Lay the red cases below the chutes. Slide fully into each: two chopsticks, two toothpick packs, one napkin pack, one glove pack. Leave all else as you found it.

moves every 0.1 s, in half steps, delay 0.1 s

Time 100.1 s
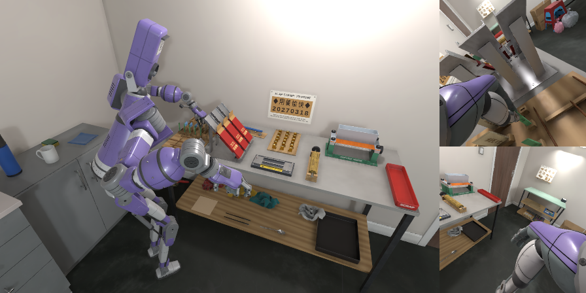C532 R508635402505597525599499484088t515495624i524598626m506598625r490540566e417624400 L464688622498600501408498540000t515459625i516446626m506456571r490460563e371624634

L492412480498500494500m500500497
L486410462496500492500m500500497r500499498
L482404450494500488500
L482406446492500488500t501492498m500500497r500499498
L484404442492500486500
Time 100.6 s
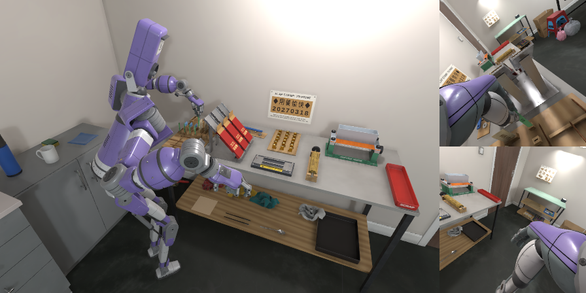C532 R508635402505597525599499484088t515495624i524598626m506598625r490540566e417624400 L462662614505600499408505540000t515458624i516446626m506456567r490459559e365615635

L490408442492500484500
L506410442490500478500
L524416440486500474500
L540426440484500470500e520492504
L554442444486500468500
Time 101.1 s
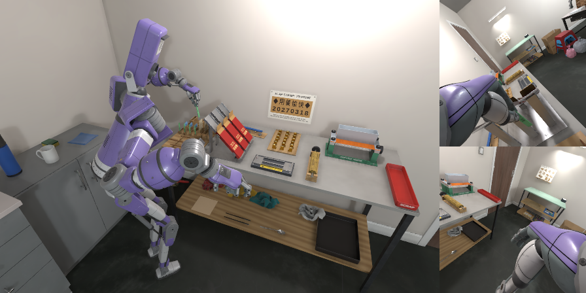C532 R508635402505597525599499484088t515495624i524598626m506598625r490540566e417624400 L462636598523597490411525538000t515458625i516446626m506456565r490459558e361611635

L556474454488500474500
L548516468492500484500
L540546478496500492500
L536562482
L530558486
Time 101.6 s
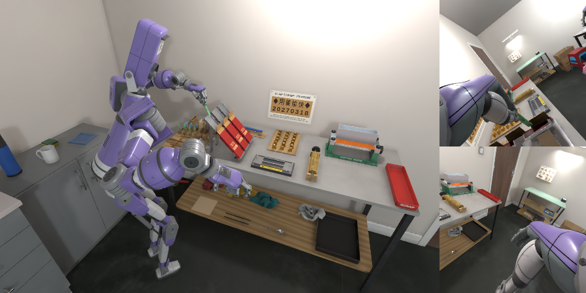C532 R508635402505597525599499484088t515495624i524598626m506598625r490540566e417624400 L476633586541589482418545535000t515458625i516446626m506456565r490459558e371614636

L522546490
L514532496
hold
L500502500
Lt502492497m500499500r500499499
